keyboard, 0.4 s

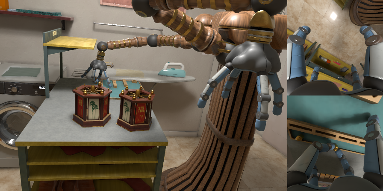R -332 506 1678, -14 99 -2, -32 -7 -95, 11, tips 0 -16 178, 130 0 171, 0 15 177, -127 0 173. L 296 203 571, 0 100 0, -2 0 100, 195, tips 0 110 179, 110 0 179, 0 -110 179, -110 0 179. Base. Camera 544, 3 33 94, 99 -10 0

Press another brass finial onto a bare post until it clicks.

R> d17 r21 s8 x11
